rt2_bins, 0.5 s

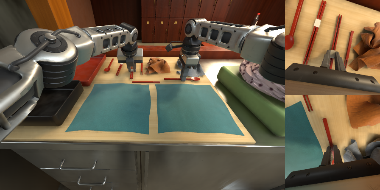R 613 -192 12, 0 0 -100, 100 -3 0, 10. L 693 54 15, 42 0 -91, 0 -100 0, 15. Base. Head 0 40. Camera 125 0 314, 77 0 -64, 0 -100 0

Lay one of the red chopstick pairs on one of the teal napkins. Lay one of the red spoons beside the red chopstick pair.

0 125 130 148 128 128 128 238 118 130 155 129 128 123 233 128 128 128 128 128
